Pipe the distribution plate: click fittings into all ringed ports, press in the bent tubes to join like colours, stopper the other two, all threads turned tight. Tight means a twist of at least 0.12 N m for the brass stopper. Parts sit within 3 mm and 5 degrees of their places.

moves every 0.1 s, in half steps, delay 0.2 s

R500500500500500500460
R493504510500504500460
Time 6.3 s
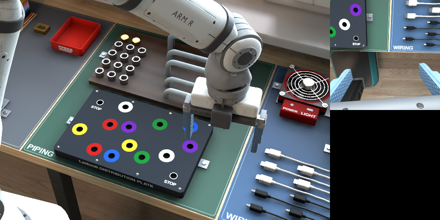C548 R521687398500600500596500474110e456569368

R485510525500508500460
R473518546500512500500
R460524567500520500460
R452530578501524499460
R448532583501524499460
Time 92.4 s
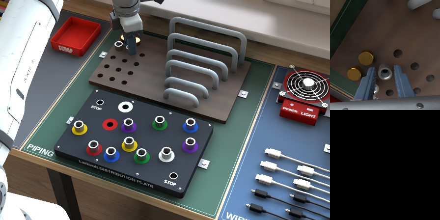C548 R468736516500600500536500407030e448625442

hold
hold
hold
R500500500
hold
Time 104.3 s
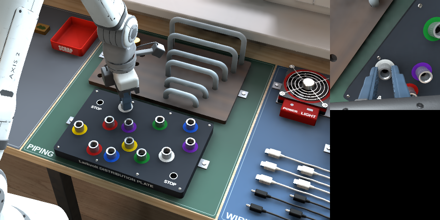C548 R469733463500600500535500406021e451594420

R501506499
R501504499
R501500499500500500510
R501500499500500500509
hold
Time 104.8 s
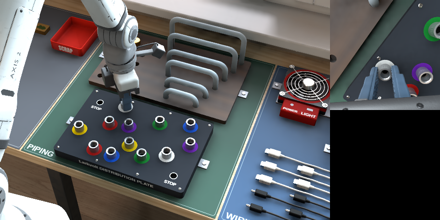C548 R469733463500600500535500406021e451594419

hold
R500498500500500500494
R500488500
R501476501500502500500
R516472504500512500500
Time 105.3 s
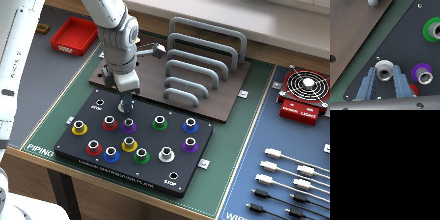C548 R470733462500600500535500406025e451593419

R533478506500524500500
R548486510500532500500
R556494511500536500500
R559498513500536500500
R559498513500536500500
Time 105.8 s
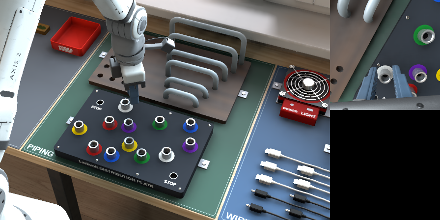C548 R477727464500600500517500401025e455592416

R560496512500536500500
R558496511500536500500
R557498512500536500500
R556498514499534499500
R548498510499530499500
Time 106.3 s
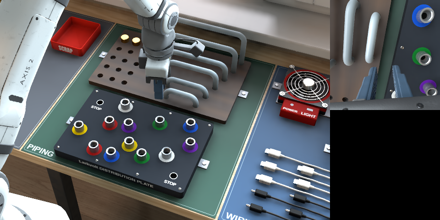C548 R493727468500600500483500402025e463597417

R536498506501522499500
R519500504501512499500
hold
hold
hold
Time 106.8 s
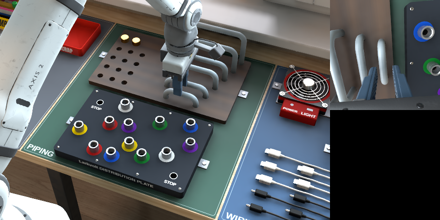C548 R503727470500600500463500407025e467600417

R501510501
R502522504
R500526503
R499522501
R500514500
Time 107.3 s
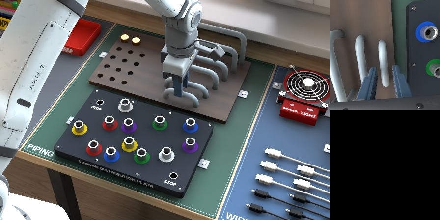C548 R503730471500600500463500407025e468602419

R500508500
hold
hold
R500500500500500500475
hold
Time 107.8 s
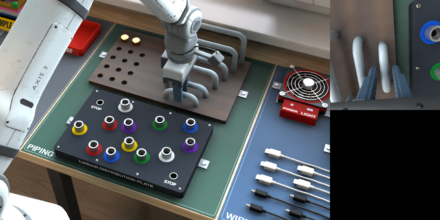C548 R503733471500600500463500407025e468604419

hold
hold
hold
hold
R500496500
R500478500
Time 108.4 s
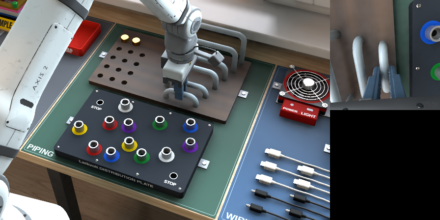C548 R503733471500600500463500407012e468604419

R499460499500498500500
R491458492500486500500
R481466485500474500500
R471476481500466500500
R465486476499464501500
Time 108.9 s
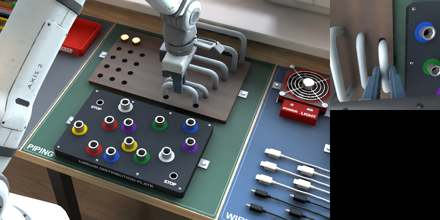C548 R501724469501600500472500404013e465598416

R464492474499464501500
R464494474500466500500
R462494473500466500500
R462494473500464500500
R462496473500464500500
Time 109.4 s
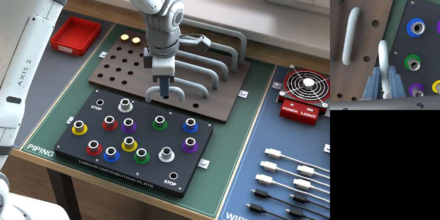C548 R491722462500600500506500400012e460591412

R462496473499464501500
R461496475499464501500
R461496475500466500500
R462494473500466500500
R462494473500464500500
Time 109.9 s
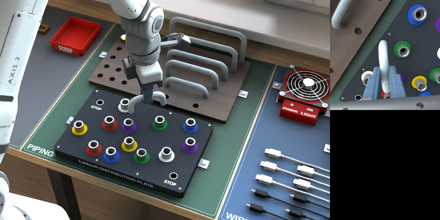C548 R481721455500600500539500408012e454586408

R464496474500464500500
R464496474499464501500
R462496473499466501500
R462496473500466500500
R461494475500464500500
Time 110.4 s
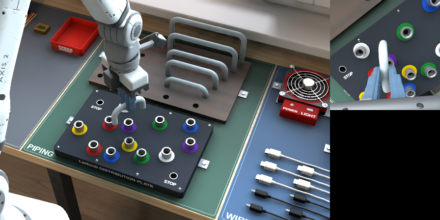C548 R471720448500600500567500426012e449581405

R462494476500464500500
R464496474500464500500
R464500474500466500500
R469506477500470500500
R478510485499476501500
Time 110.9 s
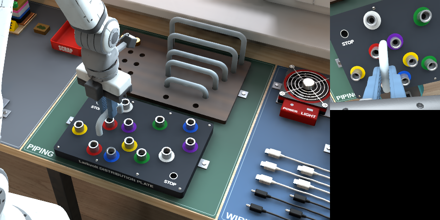C548 R461719441500600500588500452012e443577401

R490508493499486501500
R497504497500496500500
hold
hold
R500506500
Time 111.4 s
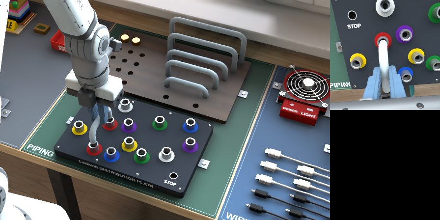C548 R458720439500600500593500463012e443577402

R499512501
R499514501
R500512500
R499510499
R499508499
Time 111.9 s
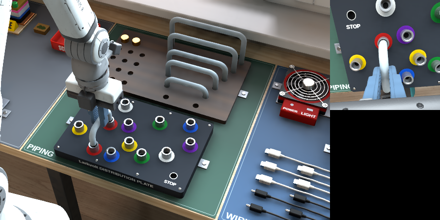C548 R458723439500600500593500463012e443579404

R500504500
hold
hold
R500510500
R501518499
R501520499
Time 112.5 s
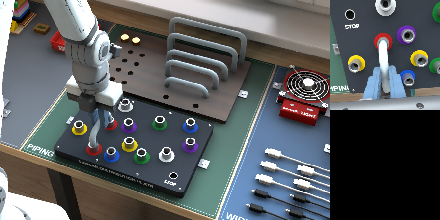C548 R457724439500600500593500463012e444580406

R501522499
R500524500
hold
hold
R500514500
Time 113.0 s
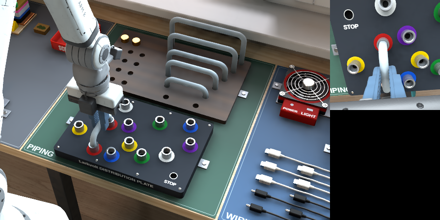C548 R458726439500600500593500463012e445581407

R500506500
R500502500
R500500500500500500513
hold
hold
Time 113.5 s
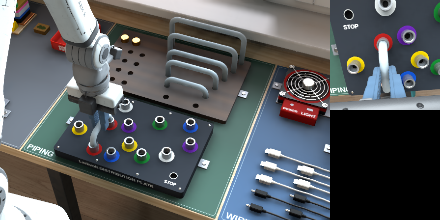C548 R458726439500600500593500463012e444581406

hold
R500496497
R500486497
R501476501500498500500
R510472510500486500500
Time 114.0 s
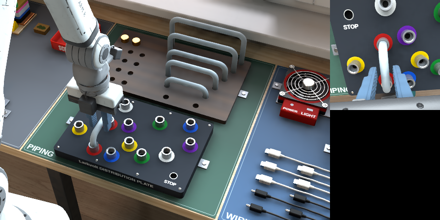C548 R458725439500600500593500463025e444580405

R523476519500474500500
R533486526500468500500
R537498531499464499500
R538504533499464499500
R541506532500464500500
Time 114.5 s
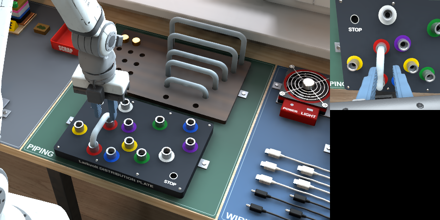C548 R463720443500600500598500482025e446579404

R541506532500464500500
R541506532500464500500
R539506534500464500500
R539506534501464499500
R539506531501466499500
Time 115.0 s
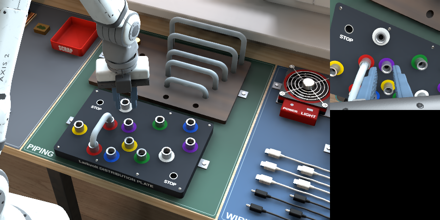C548 R474721452500600500599500516025e452584408

R541504532500466500500
R541506532500464500500
R541506532501464499500
R539506531501464499500
R539506531500464500500
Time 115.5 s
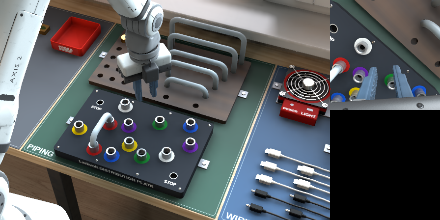C548 R485723461500600500588500548025e458590413

R539506534500464500500
R539506534500464500500
R539506531500466500500
R539506531500466500500
R541506532501464499500
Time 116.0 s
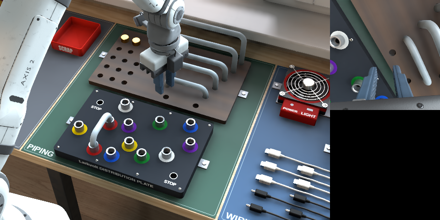C548 R495725470499600500566501575025e463598417

R538504533501464499500
R532504527500470500500
R526504522500478500500
R516502512501488499500
hold
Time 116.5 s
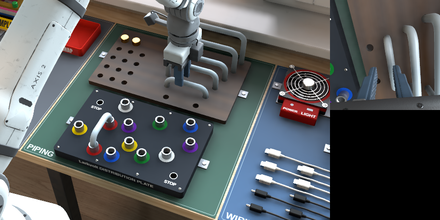C548 R505726478499600500540500591025e468605421

hold
R500500500500500500500
R500500500
R500506500
R499516499
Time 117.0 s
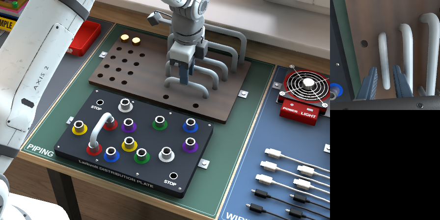C548 R507727479500600500537500593025e468606421

R499524499
R500524500
R500520500
R500512500
hold
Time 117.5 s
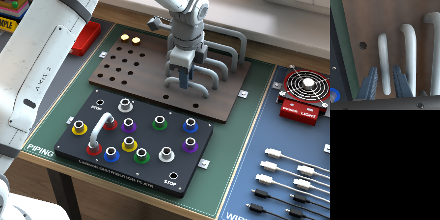C548 R507731479500600500537500593025e469609423

hold
R500500500500500500475
hold
hold
hold
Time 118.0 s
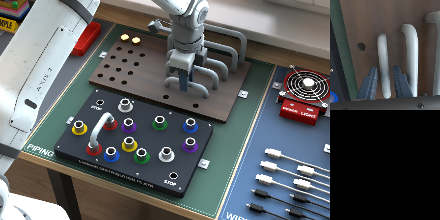C548 R507733479500600500537500593019e470609423

hold
hold
R500496500
R499478499
R500460497500502500500
R497456492500516500500
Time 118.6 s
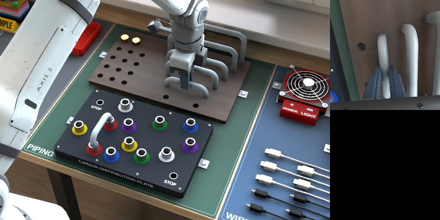C548 R507732479500600500537500593012e469608422

R491464483500530500500
R488474475500536500500
R485482467500538500500
R483488462499540501500
R480492463499538501500
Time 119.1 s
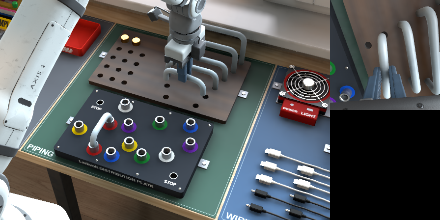C548 R505723475500600500557500582012e466600417

R480496463500538500500
R482498461500538500500
R482498461500538500500
R482498461500538500500
R482498461500538500500
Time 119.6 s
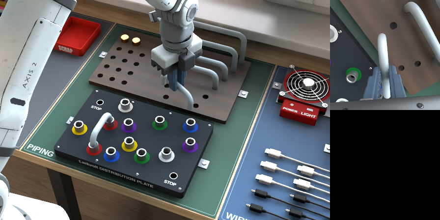C548 R500721465500600500583500556012e464593412

R482498461499538501500
R482498461499538501500
R482500461500538500500
R482498461500538500500
R480498463500538500500
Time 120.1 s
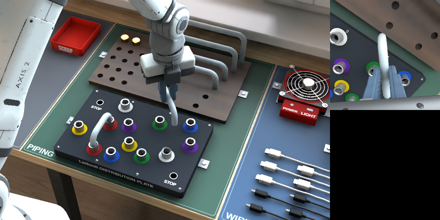C548 R495721454500600500597500523012e461588407

R480498463500538500500
R483498462500538500500
R483498462500538500500
R482498464500538500500
R483500465499534501500
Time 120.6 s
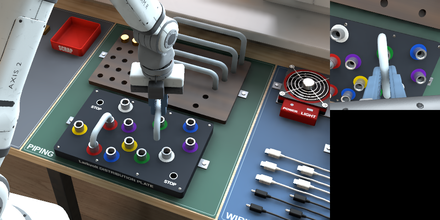C548 R490720444500600500599500487012e459583402

R486500471500528500500
R492500482500518500500
R497498494
hold
hold
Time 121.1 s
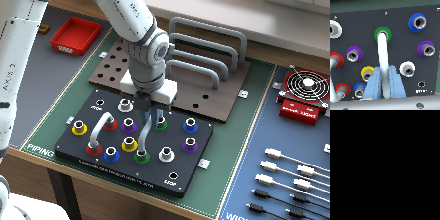C548 R486720437500600500593500463012e458581399

R500506500
R500512500
R500514500
R500512500
R500510500
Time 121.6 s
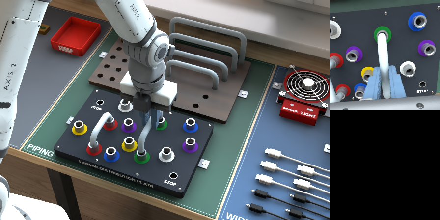C548 R486722437500600500593500463012e459582400

R500508500
hold
hold
hold
R500512500
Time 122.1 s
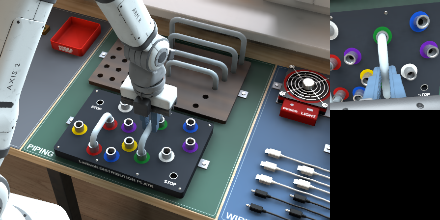C548 R486724437500600500593500463012e460583401

R500524500
R500526500
R500530500
R500532500
R500530500
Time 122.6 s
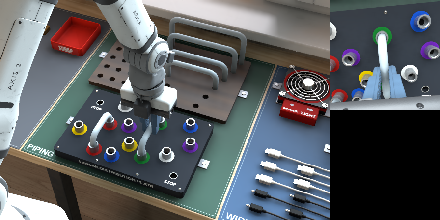C548 R486726437501600500593499463012e461584403

R500520500
R500512500
R500508500
R500504500499500501513
hold
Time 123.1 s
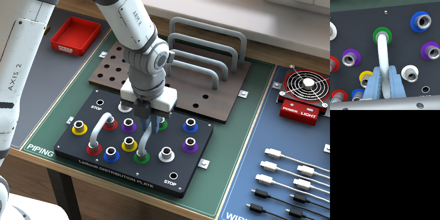C548 R486726437500600501593500463012e460584402

hold
hold
R500498500
R500486500
R501476501500498500500
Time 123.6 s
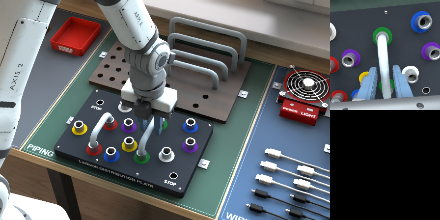C548 R486726437500600500593500463025e461585403

R506474511500486500500
R511478524500472500500
R515488536500466500500
R518496539500466500500
R521498542500464500500
